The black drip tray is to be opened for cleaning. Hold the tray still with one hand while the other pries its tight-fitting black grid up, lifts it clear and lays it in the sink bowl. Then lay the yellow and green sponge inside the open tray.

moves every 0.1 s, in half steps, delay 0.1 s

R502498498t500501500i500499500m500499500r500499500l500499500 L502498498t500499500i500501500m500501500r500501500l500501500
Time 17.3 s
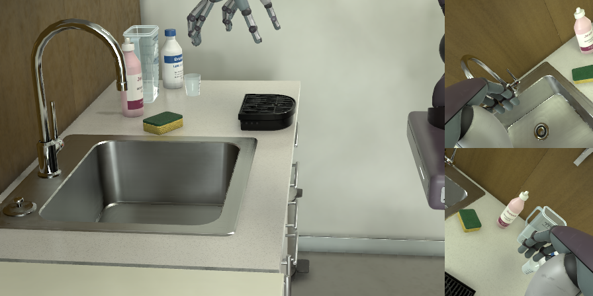C521 R520595748500600500401500513114t515476637i521609641m504609641r487610636l472611618e633520724 L502582647500600500599500487114t515524637i521391641m504391641r487390636l472389618e604519588

R504502499498500502500t500511502i500488500m500488500r500488500l501490503 L505502503t500489502i500512500m500512500r500512500l501510503
R508508501495502505500t500512502l501488502 L506508513
R517518506489506510500t500516501i500489500m500488500r500488500l500486501 L512520531t500491501i500510500m500510500r500510500l500507501
R528530510482508513500t500514500i500488500m500488500r500488500l500489500 L517530550t500497500i500499500m499500500l500504500
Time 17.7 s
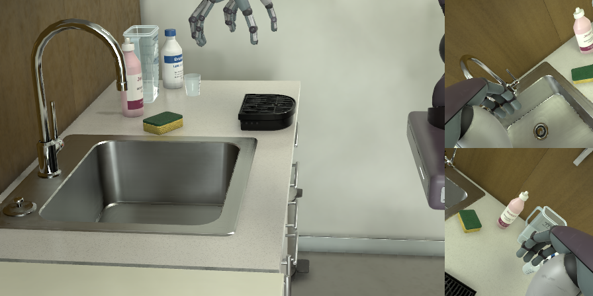C521 R520596748499600499401499513096t515487639i521598641m504598641r487599636l473599621e634520724 L502582648500600500599500487097t515514639i521402641m504402640r487401636l473399621e604519588

R538544513474510520500t500512500i500488500m500488500r500488500l500489500 L526544571t500489502i500504500m500502500
R547558516469512524500t500512500i500488500m500488500r500488500l500488500 L531556591t500499500i500502500
R551566519465514527500t500511500i500488500m500488500r500488500l500489500 L534564600
R551566519465516527500t500510500i500488500m500488500r500488500l500489500 L534566602
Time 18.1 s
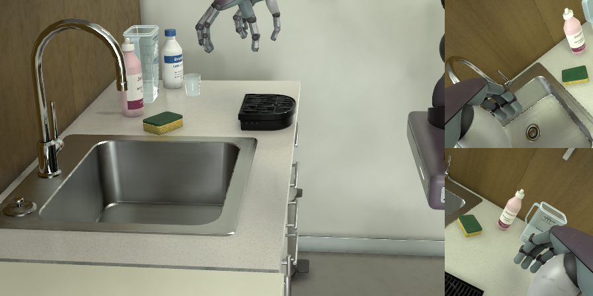C521 R525603749489598486402492519063t515504640i521583641m504583641r488583636l473583621e638520725 L505589658500600500599500487088t515508640i521405641m504404641r488404636l473402621e602519592

R549564519465516525500i500488500m500488500r500488500l500488500 L534564600
R547562516465516525500t500504500i500488500m500488500r500488500l500488500 L536564598
R547562516465516525500t500504500i500489500m500489500r500489500l500495500 L534562600
R547564516463516527500t500505500i500494500m500495500r500495500l500495500e496522543 L537566604500498500500
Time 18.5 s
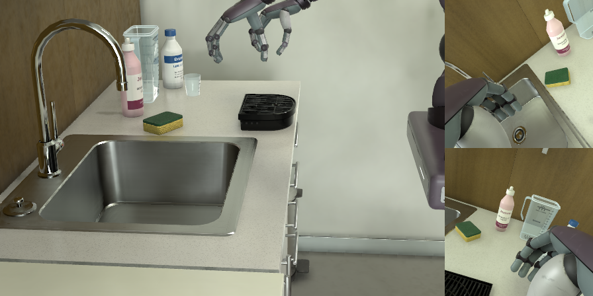C521 R532613751475592470406483529039t515513640i521566641m504567641r487567636l473568621e640521727 L510599674500600500599500487091t515511639i521405641m504404641r488404636l473402621e599520601

R547568516462516530500t500507500i500497500m500497500r500497500 L537568610
R540570515464516531500t500501500i500498500 L538572614
R534578513468516529500t501512498i500492498m500495499 L538574614
R517578508475512524500t500503499i500498499m500499499 L538574614
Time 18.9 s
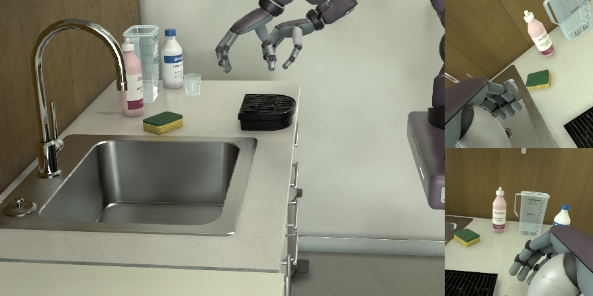C521 R538624753460581456411478540028t515518640i521561641m504562641r488562636l473565621e639524733 L516610691501600499599499488091t515511639i521405641m504404641r488404636l473402621e597524614

R504580499482508517500t500514498i499494498m500496499 L537574610502500500500
R493578491489506510500t499498501i500504501m500502500 L534574598
R484572488m500502501 L530574585
R484558486 L523568563
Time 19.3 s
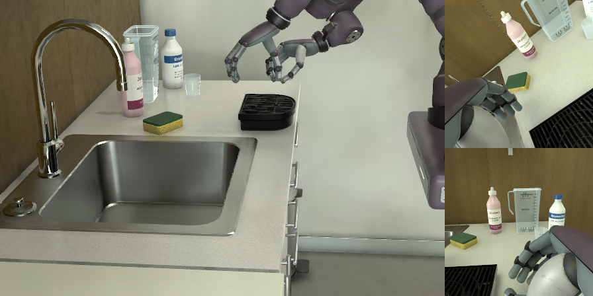C521 R538635753451572451415474546018t515526639i521558640m504560640r488562636l473565621e634531743 L521621707501600500599499488091t515511639i521405641m504404641r488404636l473402621e595530628

R486544490 L516562542
R493526491i500501500 L511548523
R497512494 L507536509
L505520503
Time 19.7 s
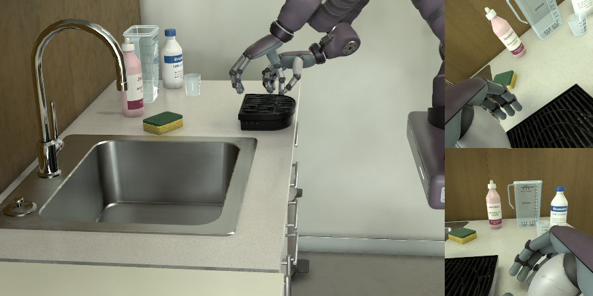C521 R535642752451572451416474547024t515523639i521561640m504562641r488562636l473565621e630536749 L523630714501600500599499488091t515511639i521405641m504404641r488404636l473402621e594535636

hold
L502504498
hold
hold
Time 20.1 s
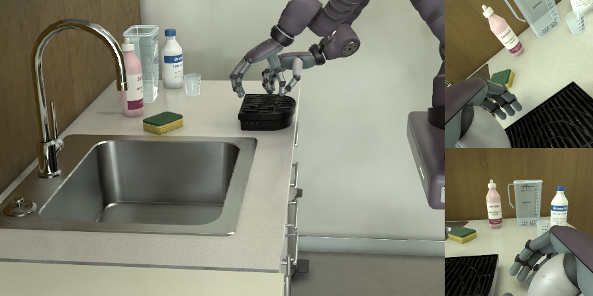C521 R535643751451572451416474547024t515522639i521562640m504562641r488562636l473565621e630537749 L524632715501600500599499488091t515511639i521405641m504404641r488404636l473402621e594536638

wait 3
L502496498
R503496495 L503494495
hold
hold
R502496498
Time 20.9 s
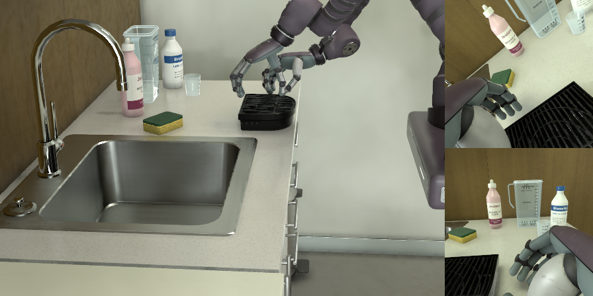C521 R535642751451572451416474547024t515522639i521562640m504562641r488562636l473565621e630537749 L524632715501600500599499488091t515511639i521405641m504404641r488404636l473402621e594535637

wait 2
R498502488500498500500 L485514524494500501500
R497508480 L472528546490498503500
R494514471 L470538549
R494516471500498500500 L482538531492500501500
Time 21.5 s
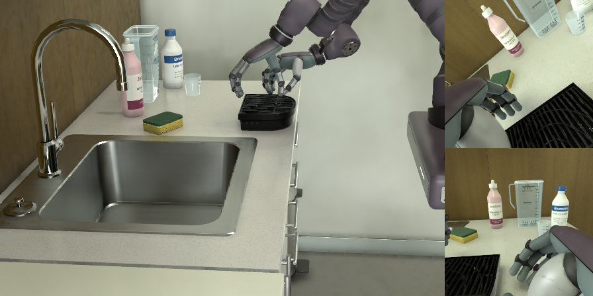C521 R535643750451572451415474546024t515522639i521562640m504562641r488562636l473565621e630537749 L522633717500600498599499488091t515511639i521405641m504404641r488404636l473402621e593538640

R494510475 L493532511
R497504480 L500528500
L504524499
L506518499
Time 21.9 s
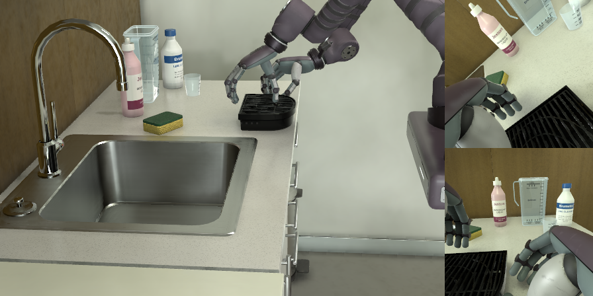C521 R534645747451572450415474546024t515522639i521562640m504562641r488562636l473565621e629538750 L520639721500600494599499488091t515511639i521405641m504404641r488404636l473402621e591544646

L512512498
L516506496
R501498496 L514506498
R501498494 L510508501e498504502
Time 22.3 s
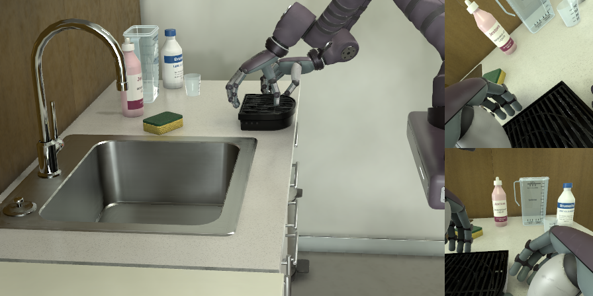C521 R534645746451572450415474546024t515522639i521562640m504562641r488562636l473565621e628538750 L521642721500600494599499488091t515511639i521405641m504404641r488404636l473402621e591545647

L507508505502500502500e494506503
R501498492 L505506505504500499500e494504501
L505504505508500499500e498500498
L505502503512500498500e499496496
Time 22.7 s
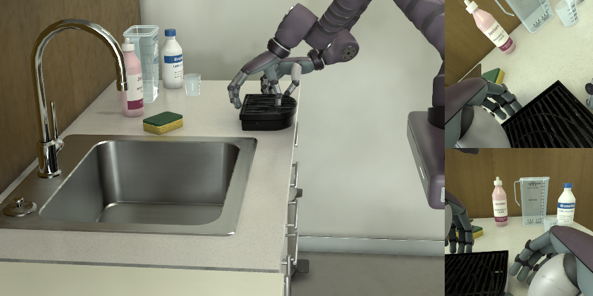C521 R534645746451572450415474546024t514523639i521562640m504562641r488562636l473565621e628538750 L522643721500600495599500488091t513511639i521405641m504404641r488404636l473402621e591545647

Rt502499500 L502498502514498500500t504501501
L500492500516498500500
Rt503499501 L498484500510498501500t506501501
L496476503502500502500t507500500
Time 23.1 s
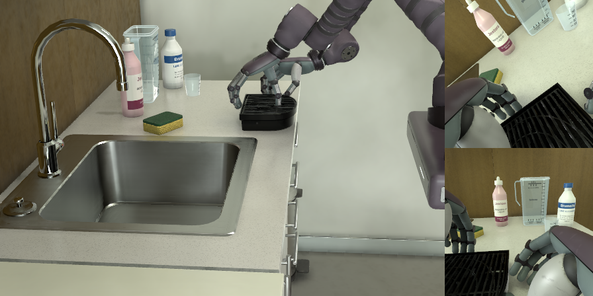C521 R534645745452572450415474546023t513523639i521562640m504562641r488562636l473565621e628538750 L522642722501600501599499488091t512511640i521405641m504404641r488404636l473402621e591544645

Rt503498501 L497468506488500504500
L499466510478500503500
Rt504497500 L502468514468498504500t506500500
L504470516466498505500t507500500
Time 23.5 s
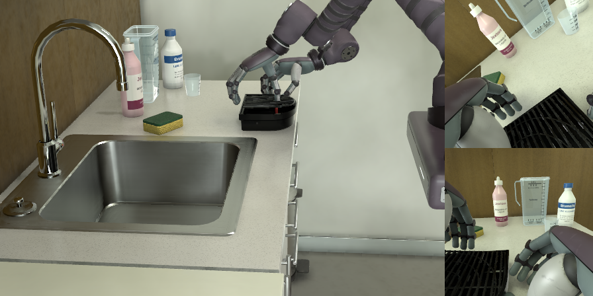C521 R534645745452572451415474546022t514524640i521562640m504562641r488562636l473565621e628538750 L521639723500600498599500488092t513512640i521405641m504404641r488404636l473402621e591544645

L506478511474498504500
Rt504497501 Lt507499500
hold
Rt504497501 L504494501498500500500t507500500
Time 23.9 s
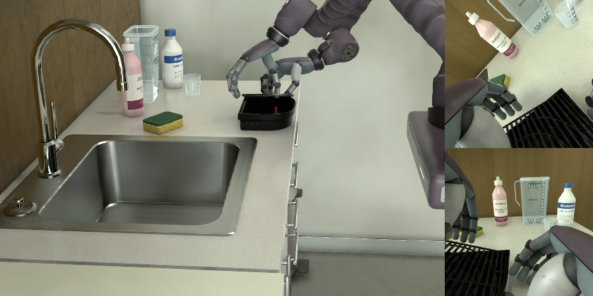C521 R534645746451572451415474546023t514523639i521562640m504562641r488562636l473565621e628538750 L521636724498599484599500488091t514511639i521405641m504404641r488404636l473402621e591548650

Rt505497501
hold
Rt505497501 Lt507500500
Lt504493500i500506500m500506500r500506500l500505500
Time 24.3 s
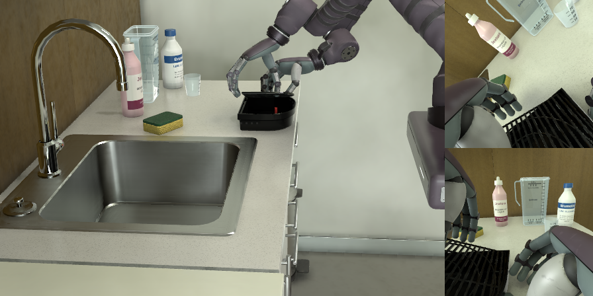C521 R534645746452572451415474546024t515523640i521562640m504562641r488562636l473565621e628538750 L521635723498598483599500488091t514511639i521405641m504404641r488404636l473402621e591548650

Lt502487500i500512500m500512500r500512500l500511500
Rt504497500 Lt501487500i500512500m500512500r500512500l500511500
L504498501t502488500i500499500m500499500r500512500l500511500
Lt502495501i500502500m500500499r500501500l500502500
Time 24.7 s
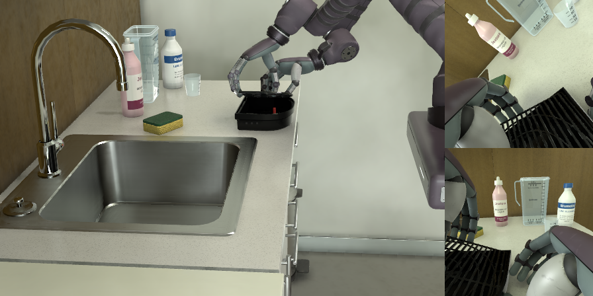C521 R534645746452572451415474546025t516522640i521562640m504562641r488562636l473565621e628538750 L521635724498598483599500488075t513503639i521413641m504412641r487413636l473412621e591548650

Lt503489501i500506499m500503499
Lt504484500i500510499m500506499r500502499
Rt503499500 Lr500502499
L506498501t504483500
hold
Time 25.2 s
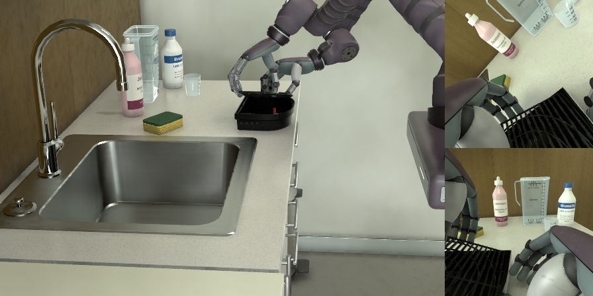C521 R534645745452572451415474545025t516521640i521562640m504562641r488562636l473565621e628538750 L521635724498598483599500488074t512501639i521413640m504412640r487412636l473414621e591548651

Rt503500500
L506496499t505484501
Rt502500500
hold
Rt502501500
L504492497
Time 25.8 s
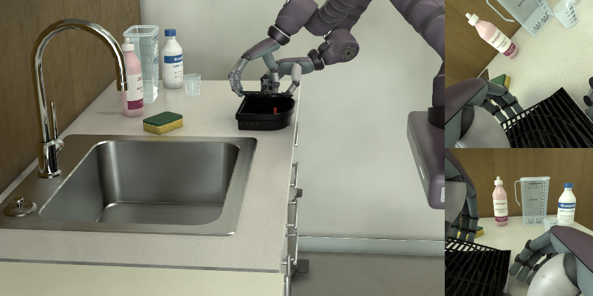C521 R534645745452572450415474545025t515521639i521562640m504562641r488562636l473565621e628538750 L521635724498598483599500488074t513501640i521413640m504412640r487412636l473414621e592548650

L503484494
L504470485504500501500
L505454477511500505500
R503492504 L505436465523500507500
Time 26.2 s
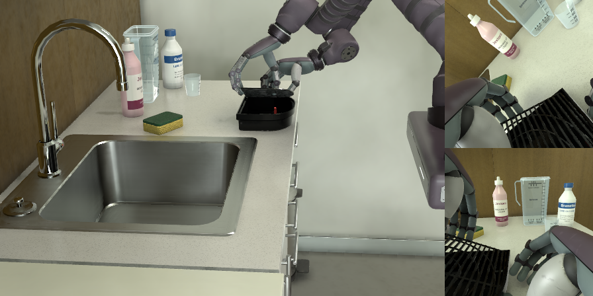C521 R534645745452572450415474545024t516522639i521562640m504562641r488562636l473565621e628538750 L522633723498599484599500488074t515501640i521412640m504412640r487412635l473414621e592547650

R506486515t500501500 L506426457532500510500t499484500m500505500r501502500
R514470530t498500500 L508428456533500507500
R524452543t498500500 L509440462529500506500
R537426547 L507462475519500503500
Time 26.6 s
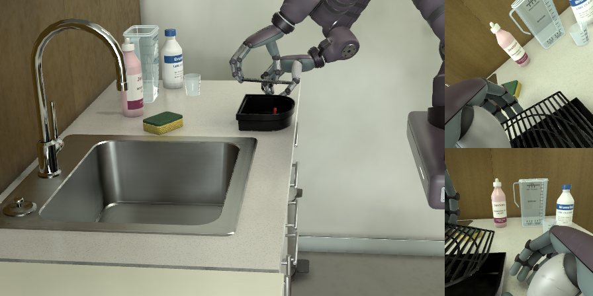C521 R535643748451572450415474546024t516522639i521562640m504562641r488562636l473565621e629537749 L522623718493600498599506489074t515501640i521412640m504412641r488412636l473414621e596536640

R547408548500502500500 L504478485
R548410540 Lt499485499
R541424533
R529450518
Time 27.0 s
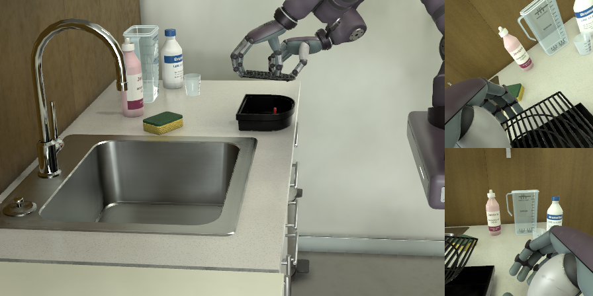C521 R541631755451572451415474546024t515522639i521562640m504562641r488562636l473565621e635530742 L523620716492600504599508489074t515501640i521412640m504412641r488412636l473414621e598531635

hold
Lt498485500
hold
hold
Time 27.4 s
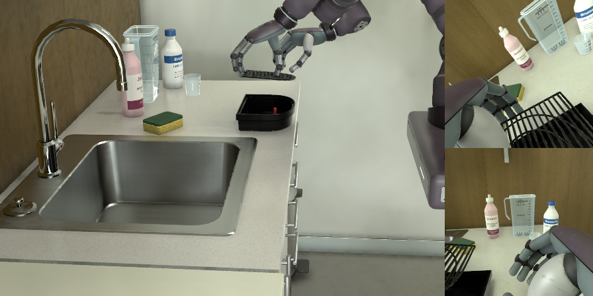C521 R543626757451572451415474546024t515522639i521562640m504562641r488562636l473565621e639527739 L522620716492600504599508489074t514501640i521412640m504412641r488412636l473414621e598531634

hold
R491496493t500488500i500512500m500512500r500512500l500511500 L494498489
R480492487t500476500i500524500m500524500r500521500l500522500 L485498478
R460488475t500475500i500526500r500519501l500520500 L466500458500502502500
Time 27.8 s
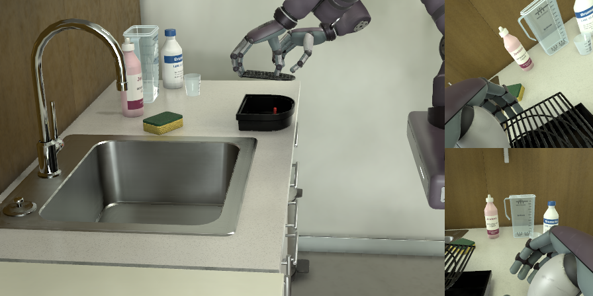C521 R543626757451572451415474546038t515515640i521569641m504569641r487570636l473572621e639527739 L522620716492600504599508489074t513501640i521412640m504412641r488412636l473414621e598531634

R441484466t500483500i500516500m500516500r500515500l500514499 L449502440
R419478453r500510499l500509499 L432502419e472494455
R403474445r500506499l500506500 L420502404498502500500
R392472438 L410502391498502500500
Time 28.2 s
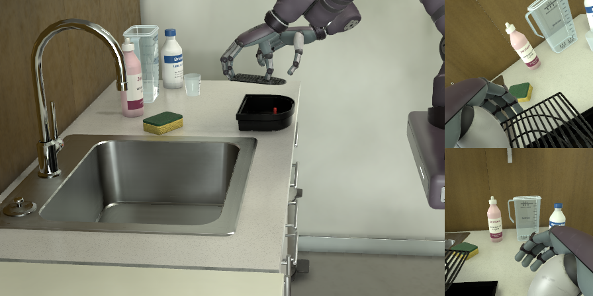C521 R534624752451572450415474546081t515494640i521590641m504590641r487590636l473592620e637527739 L514620707491600504599509488074t513501640i521412640m504412641r488412636l473414621e596530631

R386470435502502500500 L405504386498504502500
R384476433506504499500 L403502384498504502500
R383482431509506495500 L403504386
R385494431515510490500 L403504384498504502500
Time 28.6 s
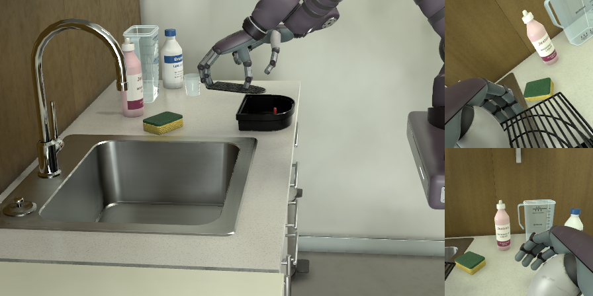C521 R516620743451573452415474547082t515493640i521590641m504590641r487591636l473594621e631529739 L500621691491600503599509486074t513501640i521412640m504412641r488412636l473414621e591530622

R390502433518514487500 L406504388
R405508441520514485500 L420504404
R427512452520514485500e439512482 L439506424
R442512462518512487500e438502462 L453506440
